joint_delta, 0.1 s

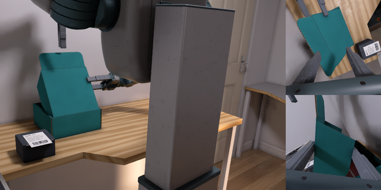R joints 50 42 -81 73 -5 56 -83, 626 -108 202, 8 100 0, 78 -6 -62, 96. L joints 112 13 -110 86 -64 79 -43, 618 16 401, -5 0 -100, -94 33 5, 68. Torso joints 886. Base. Camera -571 583 547, 71 -65 -27, -66 -75 6

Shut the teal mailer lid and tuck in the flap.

R501502499504500494502497 L509487487509511482622500 B500500500
